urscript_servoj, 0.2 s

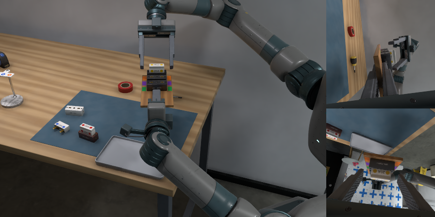R joints -25 106 41 90 152 -74 120, 554 -421 220, 29 78 -55, -94 35 0, 87. L joints 73 -5 -53 64 128 -58 29, 595 -314 171, -35 -94 -1, 0 -1 100, 9. Torso joints 447. Camera 909 549 761, -30 -76 -57, -93 36 0
servoj([-0.4345, 1.8450, 0.7132, 1.5667, 2.6615, -1.2927, 2.0915]) # right
rq_move(82) # right
servoj([1.2746, -0.0892, -0.9199, 1.1223, 2.2295, -1.0187, 0.5140]) # left
rq_move(238) # left
set_torso([0.447])

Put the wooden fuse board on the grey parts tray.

servoj([-0.4345, 1.8396, 0.7125, 1.5723, 2.6602, -1.2864, 2.0915]) # right
rq_move(80) # right
servoj([1.2701, -0.0902, -0.9147, 1.1244, 2.2335, -1.0160, 0.5089]) # left
rq_move(255) # left
